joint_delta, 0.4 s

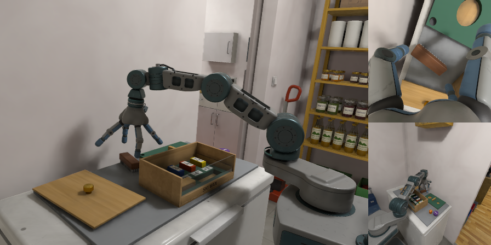R joints 25 -38 54 43 -10 78 -127, 737 72 100, 8 6 -100, -87 50 -4, 131, tips 0 -75 157, 124 0 138, 0 74 157, -123 0 138. Torso joints 573. Base. Camera 76 836 465, 48 -84 -25, -86 -50 6

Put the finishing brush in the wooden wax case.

R493511517493503489494501t500500500i500500500m500500500r500500500 B500500500
